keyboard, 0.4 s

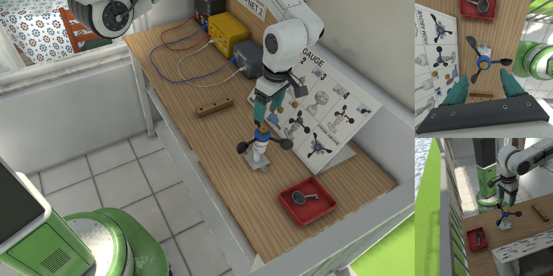R 175 595 596, 0 100 0, -72 0 -70, 71. Base. Camera 842, 0 77 64, 100 0 0

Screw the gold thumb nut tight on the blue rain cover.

> r6 z23
